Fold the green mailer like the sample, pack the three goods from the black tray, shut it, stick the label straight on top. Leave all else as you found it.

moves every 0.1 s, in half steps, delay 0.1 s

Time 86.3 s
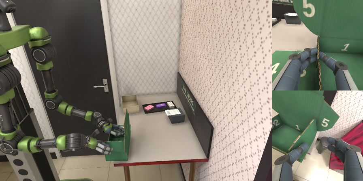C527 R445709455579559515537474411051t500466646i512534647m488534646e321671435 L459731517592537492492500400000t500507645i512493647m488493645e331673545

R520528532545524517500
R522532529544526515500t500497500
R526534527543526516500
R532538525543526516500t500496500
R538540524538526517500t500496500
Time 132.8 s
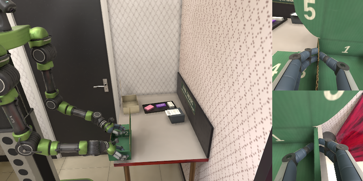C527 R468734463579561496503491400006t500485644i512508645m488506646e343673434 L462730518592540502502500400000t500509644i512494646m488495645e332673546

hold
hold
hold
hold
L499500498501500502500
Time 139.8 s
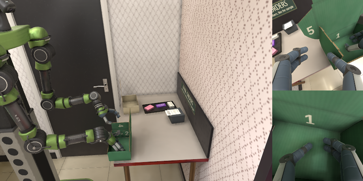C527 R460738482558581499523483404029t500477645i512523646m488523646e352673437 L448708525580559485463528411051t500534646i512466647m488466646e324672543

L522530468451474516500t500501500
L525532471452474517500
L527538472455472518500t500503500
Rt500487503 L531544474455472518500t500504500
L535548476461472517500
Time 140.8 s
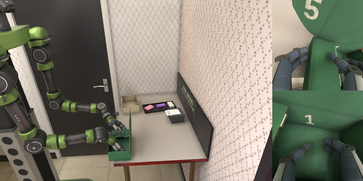C527 R460738482558581499523483404029t500477645i512523646m488523646e352673437 L461725514572567481500473404054t500537645i512466647m488466646e337673544

L524524504520498502500t500499501
Lt500498500
Lt500497500
Lt500496500
hold
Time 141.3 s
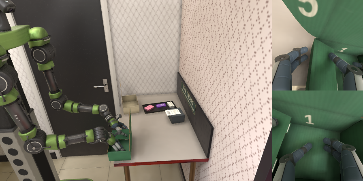C527 R460738482558581500523483404030t500476646i512523646m488523646e352673437 L465729515571570489502483402055t500538646i512466647m488466646e342673544

Rt500486502 Lt500499500i500505500m500504500
L501502497509500499500t500500499m500505500
L501504495519502500500i500505499
L500506493526502501500i500506500m500505500
L501508497529500501500i500505500m500505500
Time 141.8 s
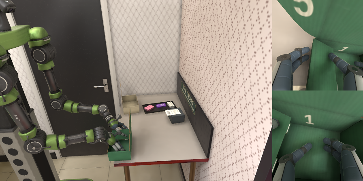C527 R460738482558581499523483404030t500476645i512523646m488523646e352673437 L465729514571570493501489401050t500538645i512471647m488471646e342673544

Rt500486503 L500508500529500501500i500505500m500505500
L500508500529500501500t500500501i500505500m500505500
L501508502528500500500i500501500m500505500
L500508500528500500500m500505500
Rt500485503 L501510502529500501500t500494499i500505498m500503499
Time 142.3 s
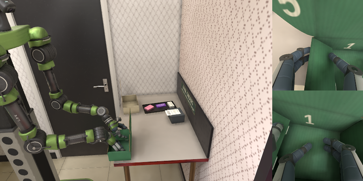C527 R460738482558581499523483404030t500476645i512523646m488523646e352673437 L465731514571570508501511401045t500538646i512475647m488477647e343673544

L501510502529500501500t500483496i500514496m500510497
L499510503528500500500t500473492i500521493m500517494
L500508504523500500500t500474492i500523492m500518493
L499512505517500501500t500479493i500528490m500521492
L499516505511500503500t500487496i500528489m500521492
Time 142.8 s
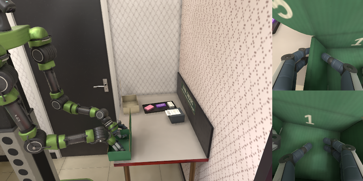C527 R460738482558581499523483404030t500476645i512523646m488523646e352673437 L465732516571567522501531405017t500518640i512481645m488486644e344673543

L497518507i500528489
Li500528488
hold
Lt500484494i500524490m500518492
hold
hold
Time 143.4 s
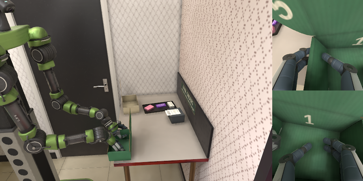C527 R460738482558581499522483404030t500476646i512523646m488523646e352673437 L465732516571566524502533405017t500519641i512482646m488487645e344673543

L499512505
L498506504
L499502503
L499496503
hold
Li500522491m500516493
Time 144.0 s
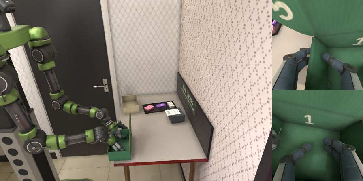C527 R460738482558581499523483404030t500476646i512523646m488523646e352673437 L465732516570567524501533406016t500519641i512484646m488488645e344673543

hold
hold
hold
hold
Lt500482493i500523491m500517493
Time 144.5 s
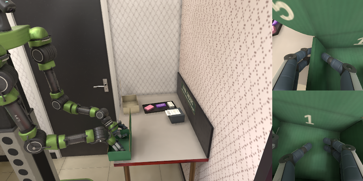C527 R460738482558581499523483404030t500476646i512523646m488523646e352673437 L465732517570567525501534406012t500517641i512485646m488490645e344673543

Lt500482493
Li500523491m500517493
Li500524490m500518492
Lt500491497i500516494m500512495
Rt500488502 L501504495t500498499i500503499m500502499
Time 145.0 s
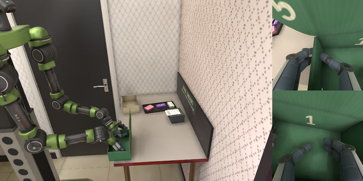C527 R460738482558581500523483404032t500474646i512523646m488523646e352673437 L465732517570566525501534406003t500512640i512489646m488494645e344673543

L504508495t500501500i500498500m500498500
Rt500491501 L505512497t500502499i500497499m500497499
Rt500493501 L508514498t500503500i500497499m500497499
Rt500494501 L509512499t500506501i500494499m500494499
Rt500496502 L507510500t500509504i500492500m500487501
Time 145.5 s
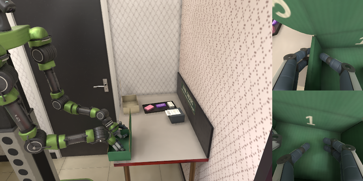C527 R460738482558581500523484404035t500470646i512523646m488523646e352673437 L466734517570567525501534406011t500514640i512483646m488489645e345673543

Rt500497502 Lt500508504i500492500m500487501
Rt500498502 Li500496500m500492501
Rt500498501 Lt500503502i500499500m500497501
Rt500499501
Rt500499501
Rt500500501
Rt500501501
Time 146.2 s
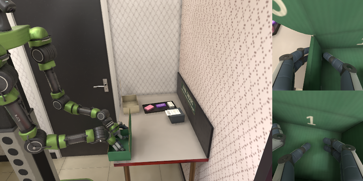C527 R460738483558581500523484404033t500472646i512523646m488523646e352673437 L467734517570567525501534406030t500524645i512476646m488477646e347673543

L502500499
Rt500502500 Lt500501500
hold
Rt500502500
Rt500503500
hold
Rt500503500 Lt500499500i500501500m500501500
Rt500504500 L501500497t500496500i500504500m500505500
L500500496
Rt500505500 L501500495t500496500i500504500m500505500
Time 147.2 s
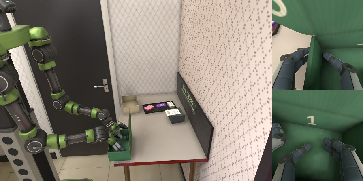C527 R460738483558581500523484404031t500475646i512523646m488523646e352673437 L467734517570567525501534406027t500523645i512478646m488479646e347673543

Lt500496500i500504500m500505500
Lt500496500i500504500m500505500
Lt500496500i500504500m500505500
Rt500498501 L497498499t500501500i500504500m500505500
Rt500496501 Li500504500m500505500
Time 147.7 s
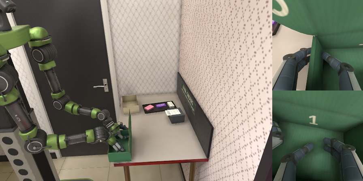C527 R460739482558581500523483404025t500481645i512523646m488523646e352673437 L467735516570567525501534406016t500518645i512484646m488486647e347673543

Rt500494501 L498498501i500504500m500505500
Rt500493502 Li500504500m500505500
Rt500492502 L500498500i500504500m500505500
Rt500491503 Li500504500m500505500
Rt500490503 Li500504500
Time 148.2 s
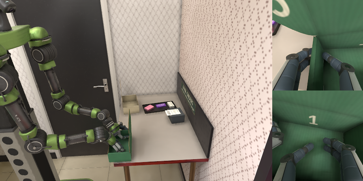C527 R460739482558581499523483404025t500481644i512523646m488523646e352673437 L467734516570567525501534406012t500520645i512489646m488493647e347673543

Rt500489503 Li500502500
Rt500489503 Lt500492498i500505498m500505498
Rt500488503 Lt500484493i500511494m500511494
Rt500487503 L499500498t500487495i500510495m500509495
Rt500486503 L499500494499500498500t500487495i500512495m500510495
L499500491497500499500t500485494i500514494m500512494
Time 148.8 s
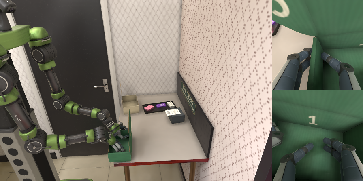C527 R460739482558581499523483404026t500480644i512523646m488523646e352673437 L467734516570567525501534406005t500517644i512491646m488497646e347673543

Rt500485503 L500500488t500483492i500516492m500514492
Rt500484504 L499498491485500495500t500481491i500519490m500517490
Rt500483504 L499498494468502489500t500479490i500522489m500520489
Rt500483504 L496498498453504484500t500480490m500521488
Rt500482504 L496496500448504480500m500522487
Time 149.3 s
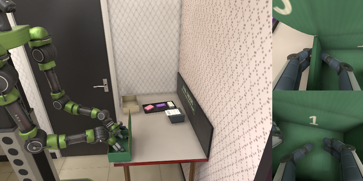C527 R460738482558581499523483404027t500479645i512523646m488523646e352673437 L468735515572566519502526403004t500514643i512491646m488495646e346673543

L496494500459502483500m500523487
Rt500483503 L497494499i500519490
hold
hold
Rt500489502
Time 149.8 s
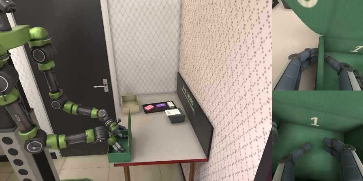C527 R460738482558581500523483404033t500472646i512523646m488523646e352673437 L467735515578562502502501400003t500515644i512494645m488495646e342673544

Li500516491
Rt500492501 Lm500520489
Rt500494501 L501496497508502498500t500484493i500512494m500517492
Rt500495501 L499498498522502498500t500488495i500509495m500514493
Rt500496501 L499498498525502499500t500490496i500507496m500512494
Rt500497501 Lt500492497i500506497m500510496
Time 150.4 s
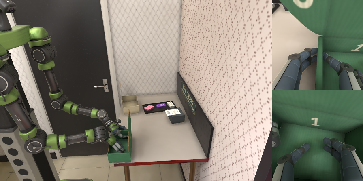C527 R460738482558581500523484404035t500471646i512523646m488523646e352673437 L467734515579562506501509400004t500516644i512493646m488495645e342673544

L500498500506500499500t500493498i500506497m500511496
Rt500499501 Lt500494498i500506497m500510496
Lt500494498i500505497m500509496
Rt500500501 Lt500494498i500505498m500508496
Rt500501501 Li500504498
L499500498501500497500t500494498
Rt500502501 L499500498500500493500
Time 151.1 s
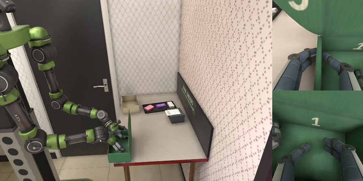C527 R460738483558581500523484404034t500472646i512523646m488523646e352673437 L467734515579561509501513401005t500517644i512493645m488496646e342673544

L499502498500500493500
Rt500502501 L499504498499500491500
Rt500503500 L499506498500500488500i500503499m500507497
L499510498500500488500
Rt500503500 L499516498501500490500
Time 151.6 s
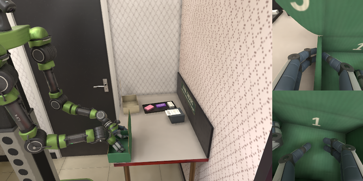C527 R460738483558581500523484404032t500473647i512523646m488523646e352673437 L467734515581558509501513401005t500517644i512493645m488496646e342673544

Rt500504500 L499518498501500490500
L499522498i500504498m500505498
Rt500505499
hold
L499520498502502487500
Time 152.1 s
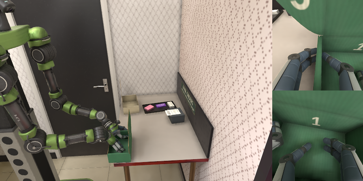C527 R460738483559581500522484404031t500475646i512523646m488523646e352673437 L467735515581558509502513401005t500517644i512494645m488496646e342673544

hold
hold
R500508496497500502500 L498516497496498493500
R501500497500500500500 L499510498495498496500t500489496i500507497m500508496
R508494498505506497500 L499504498495500496500t500488495
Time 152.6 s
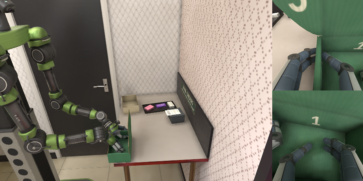C527 R459738483558581500523484404029t500477645i512523646m488523646e352673437 L467734515582557510500517401006t500518644i512493645m488497645e342673544

R518486499511512491500 L502498499501502495500t500487495i500508497m500509496
R531482500517518485500t500499500 L500496500t500488496
R534484498519522481500t500498500
R537488496521524480500
R537490499521524480500t500498500
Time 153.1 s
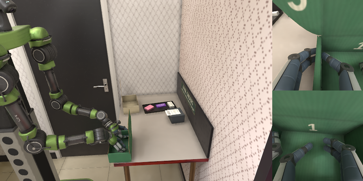C527 R465736482564577501512491401028t500478645i512523646m488523646e351673437 L468734515581558510501516401005t500517644i512493645m488496646e342673544

R528492511515516486500t500499500 L498500513
R518496529508504493500 L499500529501496497500
R511498549502494496500 L500500549501494497500
R511498564500490500500 L500500561502492499500
R512498574500490500500 L500500573500490500500
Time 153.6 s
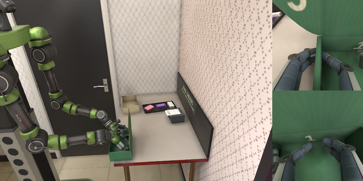C527 R471735486571571502503501400030t500476645i512523646m488523646e354673438 L468734520582557511503516401005t500517644i512493645m488496646e341673544

R514498578500490500500 L501500579499488498500
R515500582500488500500 L502500581501488497500
R515498582500488500500 L502500581501488497500
R512498582500488500500 L501500579501488497500
R512498577500488500500 L499500575501488497500
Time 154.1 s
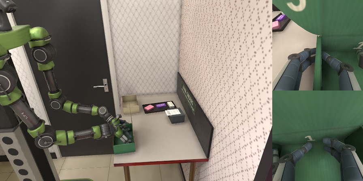C527 R474734504570571508511500401030t500476645i512522646m488523646e363670444 L468734537580557518511516402005t500517644i512493645m488496646e339673544

R509498569500488500500 L499500568502490499500
R509498558502490499500 L499500557502492499500
R506498536 L501500537
L500500516501498497500
hold
